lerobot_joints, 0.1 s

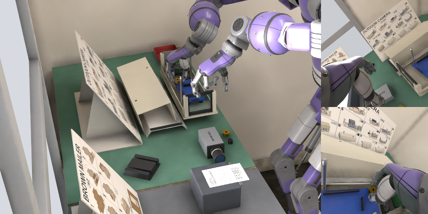R joints 93 38 -86 112 37 -100 106, 507 -140 40, 1 -1 -100, 83 -56 1, 20, tips 15 28 125, 24 63 126, 6 62 126, -10 40 66. L joints 134 54 -115 128 58 -68 82, 474 156 146, 0 0 -100, -100 1 0, 75, tips 15 -2 125, 24 -92 126, 6 -92 125, -10 -40 66. Torso joints 461. Base. Camera 908 1471 959, -17 -83 -53, -97 24 -6
{"right_j1.pos": 92.8, "right_j2.pos": 37.7, "right_j3.pos": -85.8, "right_j4.pos": 112.0, "right_j5.pos": 36.9, "right_j6.pos": -100.0, "right_j7.pos": 105.5, "right_grip.pos": 21, "right_thumb_x.pos": 15.2, "right_thumb_y.pos": 27.5, "right_thumb_z.pos": 124.6, "right_index_x.pos": 24.3, "right_index_y.pos": 62.8, "right_index_z.pos": 125.8, "right_middle_x.pos": 5.9, "right_middle_y.pos": 62.3, "right_middle_z.pos": 126.1, "right_ring_x.pos": -10.1, "right_ring_y.pos": 40.3, "right_ring_z.pos": 65.7, "left_j1.pos": 134.4, "left_j2.pos": 53.6, "left_j3.pos": -114.6, "left_j4.pos": 128.3, "left_j5.pos": 58.3, "left_j6.pos": -68.2, "left_j7.pos": 82.3, "left_grip.pos": 78, "left_thumb_x.pos": 14.7, "left_thumb_y.pos": -2.1, "left_thumb_z.pos": 124.7, "left_index_x.pos": 23.8, "left_index_y.pos": -91.8, "left_index_z.pos": 125.6, "left_middle_x.pos": 6.5, "left_middle_y.pos": -91.6, "left_middle_z.pos": 125.4, "left_ring_x.pos": -9.8, "left_ring_y.pos": -40.2, "left_ring_z.pos": 65.7, "t1.pos": 461.4, "forward.pos": 0.0, "left.pos": 0.0, "turn_left.pos": 0.0}

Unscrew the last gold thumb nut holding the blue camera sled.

{"right_j1.pos": 93.1, "right_j2.pos": 40.3, "right_j3.pos": -86.4, "right_j4.pos": 114.1, "right_j5.pos": 36.1, "right_j6.pos": -94.8, "right_j7.pos": 99.7, "right_grip.pos": 4, "right_thumb_x.pos": 15.7, "right_thumb_y.pos": 35.6, "right_thumb_z.pos": 123.1, "right_index_x.pos": 23.4, "right_index_y.pos": 56.8, "right_index_z.pos": 124.8, "right_middle_x.pos": 5.9, "right_middle_y.pos": 59.8, "right_middle_z.pos": 124.6, "right_ring_x.pos": -10.1, "right_ring_y.pos": 40.5, "right_ring_z.pos": 65.6, "left_j1.pos": 134.4, "left_j2.pos": 53.7, "left_j3.pos": -114.6, "left_j4.pos": 128.4, "left_j5.pos": 58.3, "left_j6.pos": -68.3, "left_j7.pos": 82.4, "left_grip.pos": 78, "left_thumb_x.pos": 14.8, "left_thumb_y.pos": -1.9, "left_thumb_z.pos": 124.7, "left_index_x.pos": 23.7, "left_index_y.pos": -92.2, "left_index_z.pos": 125.6, "left_middle_x.pos": 6.4, "left_middle_y.pos": -91.8, "left_middle_z.pos": 125.4, "left_ring_x.pos": -9.7, "left_ring_y.pos": -40.2, "left_ring_z.pos": 65.8, "t1.pos": 461.4, "forward.pos": 0.0, "left.pos": -0.2, "turn_left.pos": 0.0}
